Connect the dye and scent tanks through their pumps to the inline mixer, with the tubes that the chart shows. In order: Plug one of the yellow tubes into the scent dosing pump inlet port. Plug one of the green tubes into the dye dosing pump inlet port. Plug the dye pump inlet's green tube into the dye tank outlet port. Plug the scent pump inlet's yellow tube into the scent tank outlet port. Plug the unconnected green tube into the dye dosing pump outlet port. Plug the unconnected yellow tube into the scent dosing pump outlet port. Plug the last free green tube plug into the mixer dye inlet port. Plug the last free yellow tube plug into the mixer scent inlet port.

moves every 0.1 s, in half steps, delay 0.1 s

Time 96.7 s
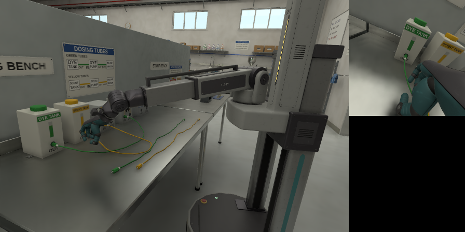C515 R415586439485597479417500556012t517526604i517570605m506536587r492531578l482532571e470534448

R493500486 B497492500
R493500486 B498492500
R493500489 B498493500
R495498490 B498494500
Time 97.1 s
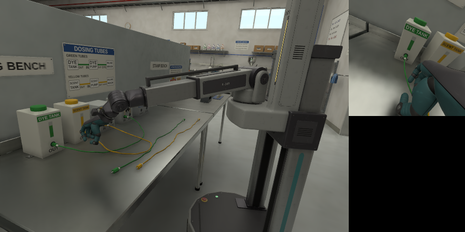C515 R415586440485597479417500556012t517526604i517570605m506536587r492531578l482532571e470534449

R496498489 B499494500
R495500490 B499495500
R494500495 B499496500
R497500495 B499496500
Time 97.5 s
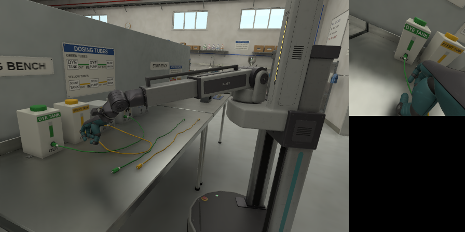C515 R415586440485597479417500556012t517526604i517570605m506536587r492531578l482532571e470534449

R497500497 B499497500
R498498499 B499498500
hold
hold
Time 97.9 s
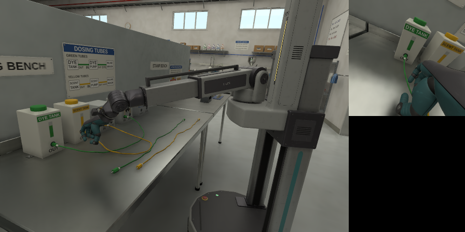C515 R415586440485597479417500556012t517526604i517570605m506536587r492531578l482532571e470534449

hold
R511504499
R528510495500498500500
R543516492500496500500
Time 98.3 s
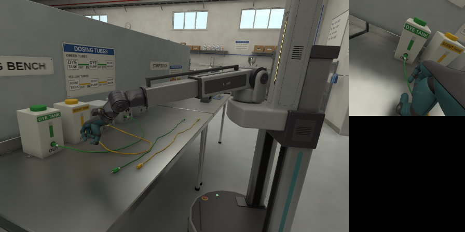C515 R417586439485597479417500555012t517526604i517570605m506536587r492531578l482532571e473535448

R556522490500494500500
R567526486498492499500
R573528486498492499500
R575530485498492499500
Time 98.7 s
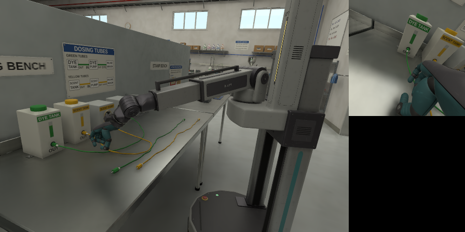C515 R430591436486597478414500551012t517526604i517570605m506536587r492531578l482532571e487540448

R575528485498492499500
R564524486501492498500
R552520489501494498500
R538514493498496499500
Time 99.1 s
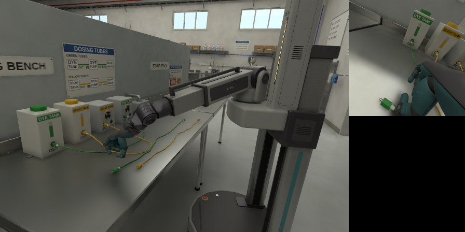C515 R447598432488597477411499546012t517526604i517570605m506536587r492531578l482532571e500544447

R527510496
R511506499
hold
R499500502
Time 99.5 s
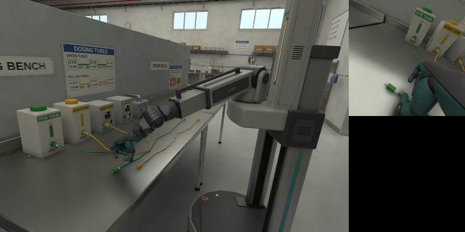C515 R451599431488596477411500545012t517526604i517570605m506536587r492531578l482532571e503545447

hold
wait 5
R494502495500502500500
R489508485500504500500
R487514476500508500500
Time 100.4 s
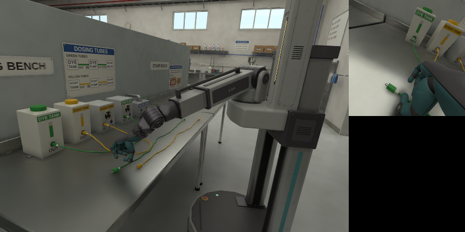C515 R450600430488597477411500546012t517526604i517570605m506536587r492531578l482532571e502546445

R486518473500510500500
R488526480500510500500
R492532488500508500500
R495528496
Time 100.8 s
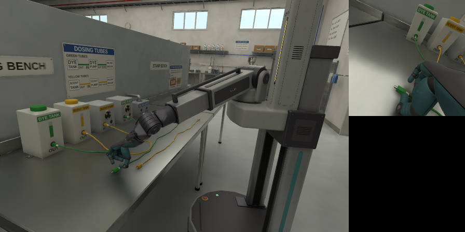C515 R448605425486597478415500552012t517526604i517570605m506536587r492531578l482532571e499551438

R500520500500502500500
R500512503
R499508502
hold
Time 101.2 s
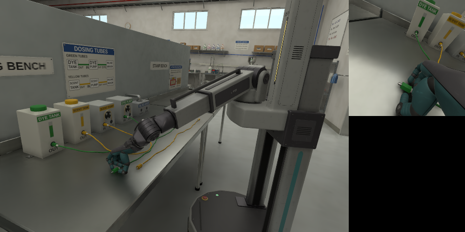C515 R447609424486597478415500553012t517526604i517570605m506536587r492531578l482532571e499554438

hold
R499504502t500502500i500499500
Rt500505500i500495500
hold
hold
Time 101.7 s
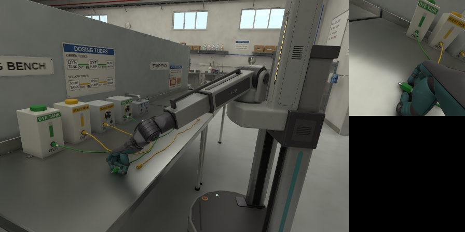C515 R447609424486597478415499553007t517529604i518566605m506536587r492531578l482532571e499554438

Rt500502500i500496500
Ri500496500
Rt500502500i500496499
Rt500503500i501495499
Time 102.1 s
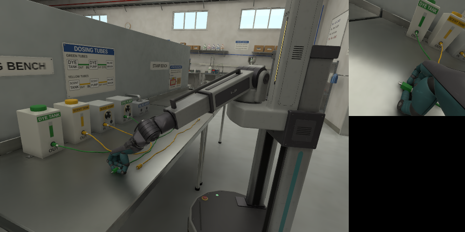C515 R447609424486597478415500553003t517531604i518562604m506536587r492531578l482532571e499554438

Rt500504500
Rt500502499
Rt501509496i502491495m500499497r500499496l501500497
Rt502516492i503485490m500498496l502499496
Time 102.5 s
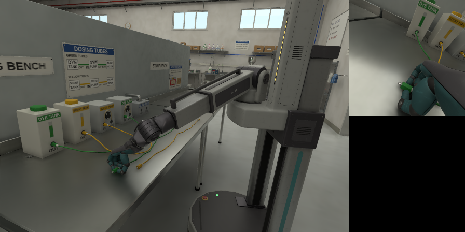C515 R447609424486597478415500553000t518533603i519560604m506536586r492531578l482532570e499554438

R499494502t502517491i503483488m500498496r500499496
R497486503t502518490i503482487m500498496r500499496l502499496
R495474509t502519489i503484490m500498496r500499496l502499496
R490464515t502516491i502489494m500499496r500499496
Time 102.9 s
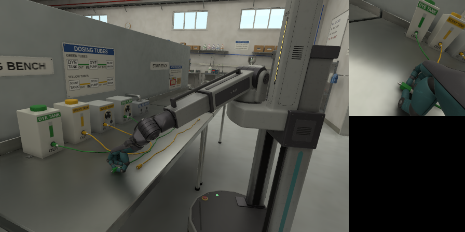C515 R447606425486597478415500553000t518534604i520557602m506533581r492530573l483530564e499551439

R481454531t501511494i501493497m500499496r500499496l501499496
R470448548t501509494i501494497m500499496r500499496l501500496
R460448566498504499500m500499496r500499496
R451454579498510499500i501493496m501499496r500499496l500500498
